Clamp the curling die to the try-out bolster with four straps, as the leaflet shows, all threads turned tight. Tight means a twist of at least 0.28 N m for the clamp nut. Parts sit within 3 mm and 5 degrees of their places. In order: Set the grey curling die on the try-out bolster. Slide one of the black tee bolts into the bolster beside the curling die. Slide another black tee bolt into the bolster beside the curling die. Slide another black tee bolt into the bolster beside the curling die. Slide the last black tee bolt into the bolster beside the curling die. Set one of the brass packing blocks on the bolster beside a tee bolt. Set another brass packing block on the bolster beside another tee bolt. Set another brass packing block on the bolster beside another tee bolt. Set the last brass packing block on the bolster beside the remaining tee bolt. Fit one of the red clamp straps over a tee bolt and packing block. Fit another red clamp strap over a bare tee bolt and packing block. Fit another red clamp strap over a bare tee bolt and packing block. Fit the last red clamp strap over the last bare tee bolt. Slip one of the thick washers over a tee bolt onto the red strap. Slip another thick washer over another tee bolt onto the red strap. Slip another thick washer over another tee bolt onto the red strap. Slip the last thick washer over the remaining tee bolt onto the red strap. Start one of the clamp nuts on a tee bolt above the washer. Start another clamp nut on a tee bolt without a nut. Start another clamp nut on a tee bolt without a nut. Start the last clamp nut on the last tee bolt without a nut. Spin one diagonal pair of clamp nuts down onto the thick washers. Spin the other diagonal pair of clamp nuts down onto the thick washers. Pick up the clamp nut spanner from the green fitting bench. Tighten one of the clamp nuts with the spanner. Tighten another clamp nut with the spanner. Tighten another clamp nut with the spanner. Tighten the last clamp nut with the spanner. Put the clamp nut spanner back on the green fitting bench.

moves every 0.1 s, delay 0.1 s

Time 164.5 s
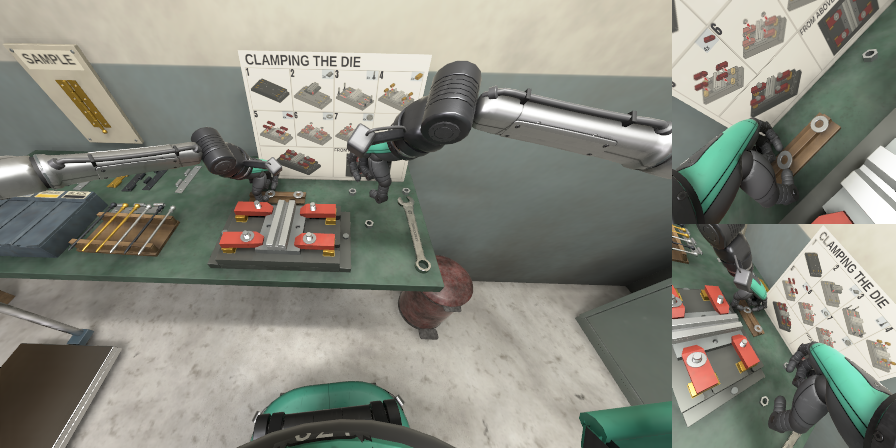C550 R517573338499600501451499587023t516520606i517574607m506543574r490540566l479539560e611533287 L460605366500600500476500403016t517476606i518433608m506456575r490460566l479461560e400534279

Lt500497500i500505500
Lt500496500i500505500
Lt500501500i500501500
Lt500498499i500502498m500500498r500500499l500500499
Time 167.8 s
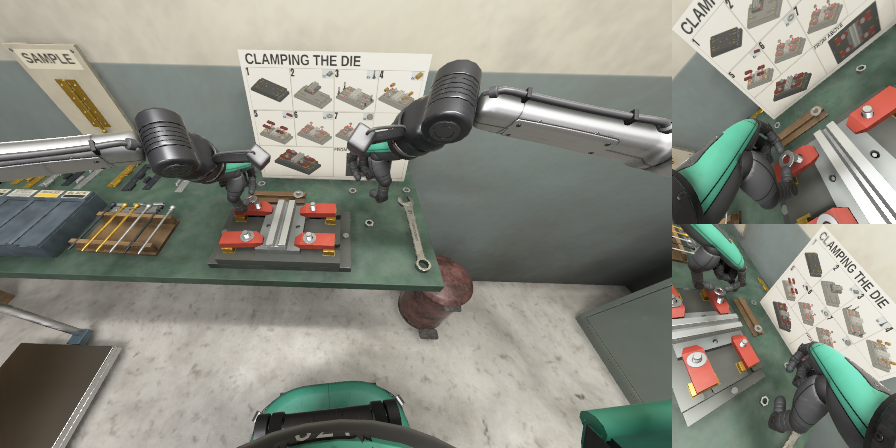C550 R517573338499600501451499587023t516520606i517574607m506543574r490540566l479539560e611532287 L457587342500600500497500400011t517472606i518437608m506455564r490458558l478459552e388525265

L506501499
L505502499502500500500
L503503500
L501505500
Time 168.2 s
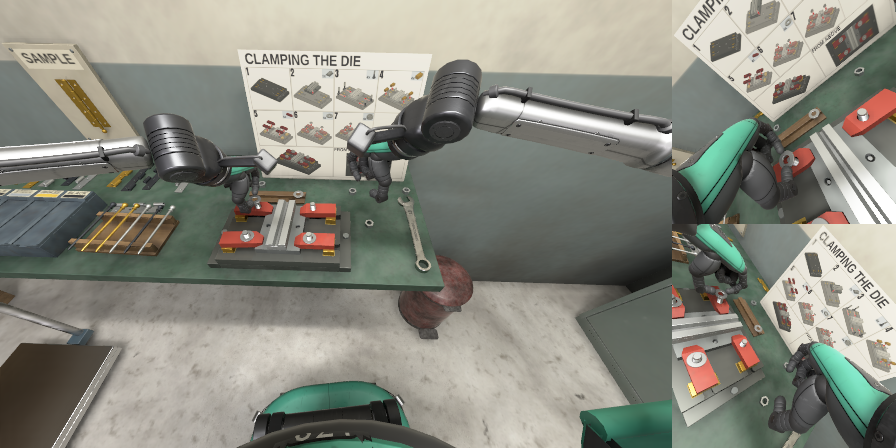C550 R517573338499600501451499587023t516520606i517574607m506543574r490540566l479539560e611532286 L459587342499600503497503400011t518472607i518437608m506455564r490458557l478459552e389525266

L500507500
L500508500
L500507500
L500505499
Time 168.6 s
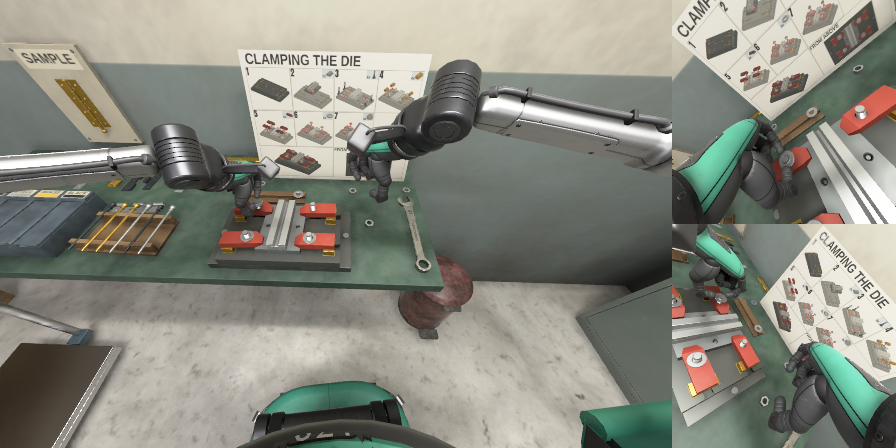C550 R517573338499600501451499587023t516520606i517574607m506543574r490540566l479539560e611532286 L460590342499600504497504400011t518472607i518437608m506455564r490458557l478459552e389526267

L500504499
hold
hold
hold
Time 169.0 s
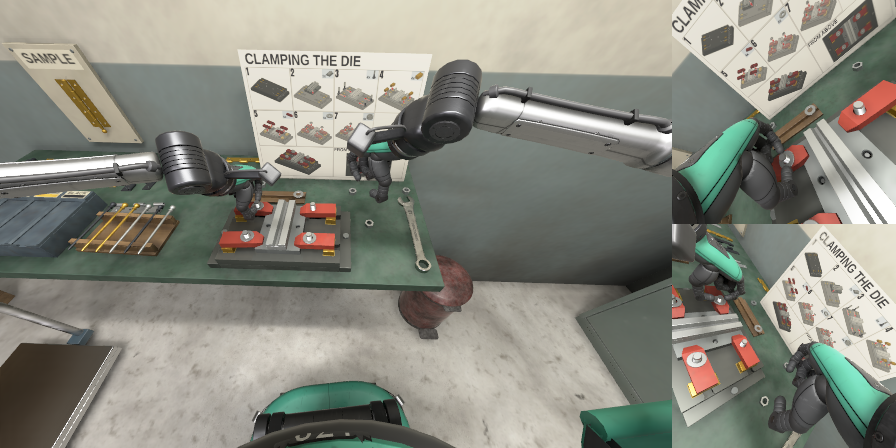C550 R517573338499600501451499587023t516520606i517574607m506543574r490540566l479539560e611532287 L460592342499600504497504400011t518472607i518437608m506455564r490458557l478459552e389527267

Rt500499500 Lt500499499i501502499
Lt499500500i500501500
Lt500501500i500499500
Lt500502500i500498500
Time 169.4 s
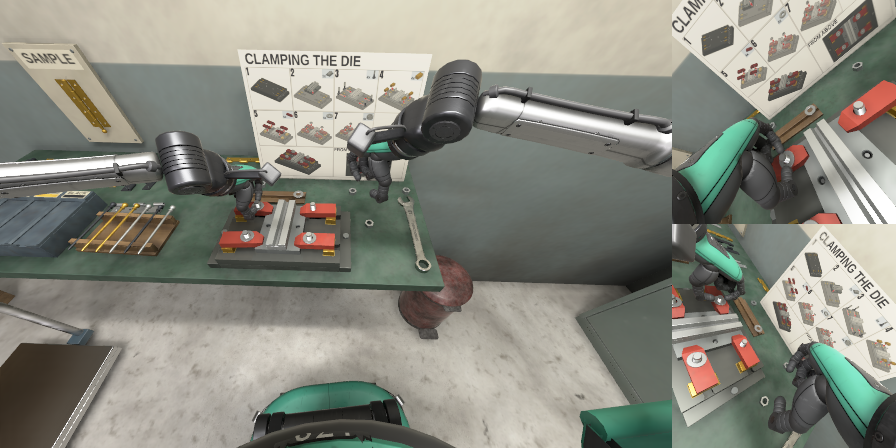C550 R517573338499600501451499587024t517519606i517574607m506543574r490540566l479539560e611532286 L460592342499600504497504400011t517472607i518437608m506455564r490458557l478459552e389527267

Lt500503500i500497500
Lt499508501i499491500m500501504r500501504l501502502
Lt499506500m500500506l501502503
Lm500500506l500501505
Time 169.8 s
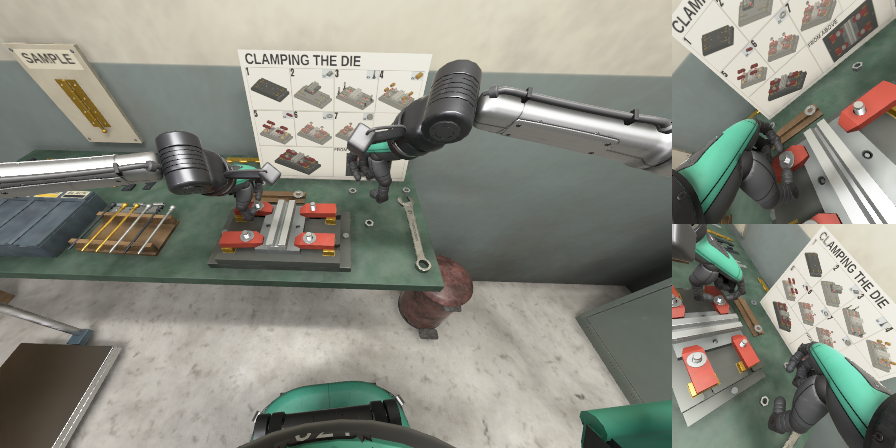C550 R517573338499600501451499587024t517519606i517574607m506543574r490540566l479539560e611532286 L460592342499600504497504400017t517476607i518433608m506455565r490458558l478460553e389527267

Lm500500505r500500502l500500504
Lm500501504r500500502l500500503
hold
R500499500 L500499500r500500502l500500502
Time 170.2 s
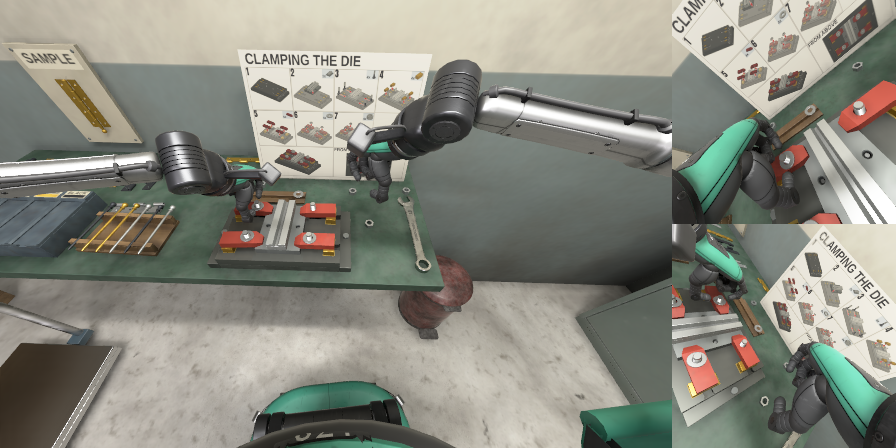C550 R517573338499600501451499587024t517519606i517574607m506543574r490540566l479539560e611532286 L460592342499600504497504400023t516480607i517427608m506456573r490459562l478461558e389527267

L500497500r500500502
L500493500
R500497500 L499486500r500501502l501500500
R499494500 L497479501
